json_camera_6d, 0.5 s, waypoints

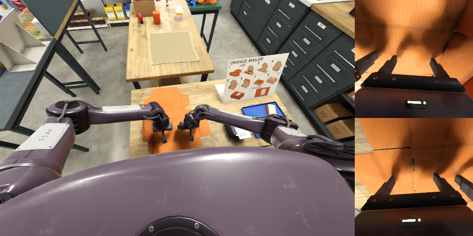R 67 65 804, -3 24 97, -99 13 -7, 104. L -94 76 785, -6 26 96, -99 9 -9, 90. Base. Head -9 63. Camera 763, 0 -45 -89
{"right": {"position": [0.067, 0.065, 0.804], "rotation": [0.140, 0.961, -0.237, -0.990, 0.128, -0.066], "gripper": 0.104}, "left": {"position": [-0.094, 0.076, 0.785], "rotation": [0.109, 0.961, -0.254, -0.992, 0.089, -0.088], "gripper": 0.090}, "base": [0.000, 0.000, 0.000], "head": [-0.150, 1.099]}

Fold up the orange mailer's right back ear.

{"right": {"position": [0.104, 0.012, 0.804], "rotation": [0.123, 0.932, -0.340, -0.992, 0.111, -0.056], "gripper": 0.050}, "left": {"position": [-0.084, 0.081, 0.792], "rotation": [0.122, 0.960, -0.251, -0.992, 0.109, -0.065], "gripper": 0.104}, "base": [0.000, 0.000, 0.000], "head": [-0.151, 1.099]}
